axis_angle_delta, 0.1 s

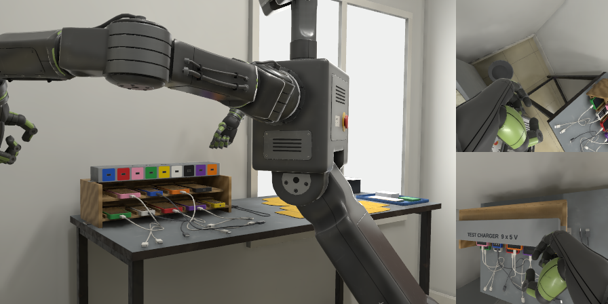R 472 -420 266, -4 91 -42, 55 -33 -77, 8, tips 17 31 107, 18 64 108, 7 43 74, -10 40 66, -22 39 59. L 472 417 267, -5 -90 -42, -55 -33 77, 12, tips 17 -28 106, 17 -66 107, 6 -43 74, -10 -40 66, -22 -39 60. Base. Camera -258 1045 303, 41 -91 -5, -91 -42 1

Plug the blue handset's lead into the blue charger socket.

right position: 0.0 0.0 0.0; gripper: 0.8; thumb: 0.0 -0.1 0.0; index: 0.0 0.0 0.0; middle: 0.0 0.0 0.0; ring: 0.0 0.0 0.0; little: 0.0 0.0 0.0
left position: 0.0 0.0 0.0; rotation: -0.92 0.37 -0.14 0.1; gripper: 1.2; thumb: 0.0 0.0 0.0; index: 0.0 0.0 0.0; middle: 0.0 0.0 0.0; ring: 0.0 0.0 0.0; little: 0.1 0.0 -0.1
base: 0.0 0.2 -2.2
